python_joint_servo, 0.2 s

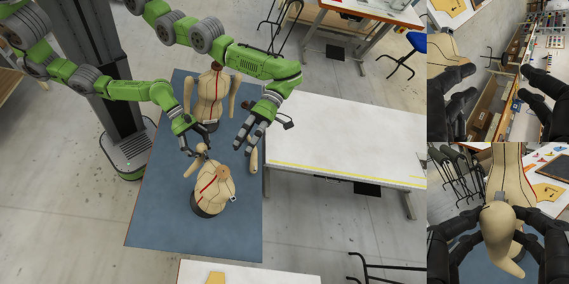R joints -36 -13 83 40 -18 -64 148, 660 77 360, 90 8 -42, 5 -100 -7, 27, tips 19 -21 145, 18 22 145, -18 25 145, -18 -25 146. L joints 12 75 24 6 98 -108 138, 776 116 531, 31 -85 -43, 9 -43 90, 55, tips 19 36 146, 18 -36 146, -18 -36 147, -18 36 146. Torso joints 776. Base. Camera 882 -179 1049, -29 40 -87, 62 77 15
right.servo_j([-0.630, -0.220, 1.448, 0.695, -0.319, -1.110, 2.591])
right.gripper.move(0.027)
right.move_thumb(0.019, -0.021, 0.145)
right.move_index(0.018, 0.022, 0.145)
right.move_middle(-0.018, 0.025, 0.145)
right.move_ring(-0.018, -0.025, 0.146)
left.servo_j([0.207, 1.304, 0.417, 0.113, 1.705, -1.891, 2.408])
left.gripper.move(0.055)
left.move_thumb(0.019, 0.036, 0.146)
left.move_index(0.018, -0.036, 0.146)
left.move_middle(-0.018, -0.036, 0.147)
left.move_ring(-0.018, 0.036, 0.146)
torso.move(0.776)
base.move(0.000, 0.000, 0.000)

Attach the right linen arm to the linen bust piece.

right.servo_j([-0.621, -0.197, 1.432, 0.682, -0.317, -1.096, 2.582])
right.gripper.move(0.012)
right.move_thumb(0.019, 0.007, 0.131)
right.move_index(0.018, -0.020, 0.121)
right.move_middle(-0.018, -0.022, 0.117)
right.move_ring(-0.018, 0.022, 0.118)
left.servo_j([0.208, 1.301, 0.421, 0.112, 1.706, -1.892, 2.409])
left.move_middle(-0.018, -0.036, 0.146)
left.move_ring(-0.018, 0.037, 0.146)
